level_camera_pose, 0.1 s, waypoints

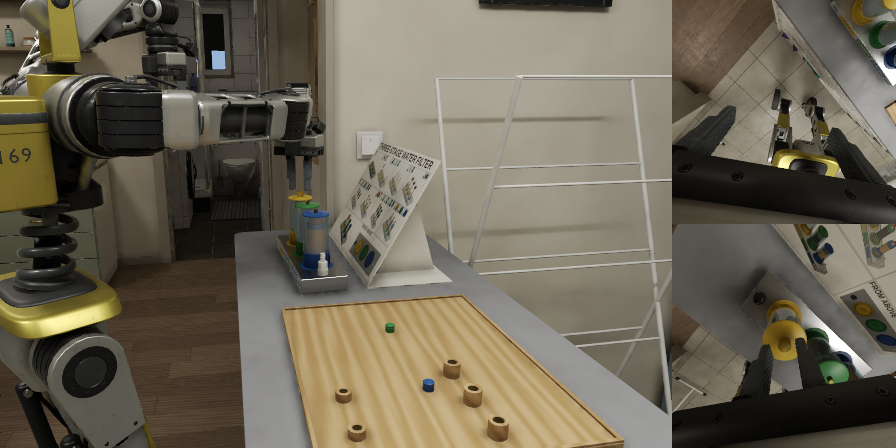R -88 235 1279, 1 100 0, 94 -1 -35, 28. L -380 53 1236, 0 100 0, 71 0 -70, 110. Base. Camera 414, 0 25 97, 100 0 0
R478559570501600500594499465028 L405513559500600500571500430110 B500500500

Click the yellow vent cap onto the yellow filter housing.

R478562570501600500593500465028
